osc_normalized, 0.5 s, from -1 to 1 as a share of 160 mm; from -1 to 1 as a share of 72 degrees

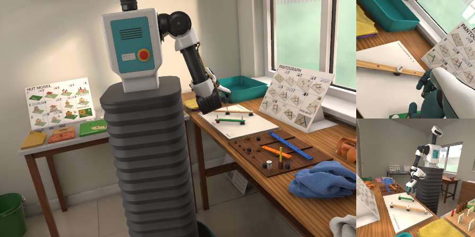R 338 -383 105, 0 0 -100, 52 -85 0, 18, tips 17 24 107, 17 70 108, 6 43 74, -10 40 66, -21 39 60. Base. Camera -1263 -150 634, 94 1 -34, -3 -99 -12

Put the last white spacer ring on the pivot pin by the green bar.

[0.004, -0.002, -0.003, 0.000, 0.000, 0.000, 0.63, 0.000, 0.000, 0.000, 0.000, 0.000, 0.000, 0.000, 0.000, 0.000, 0.000, 0.000, 0.000, 0.000, 0.000, 0.000, 0.000, 0.000, -0.056]
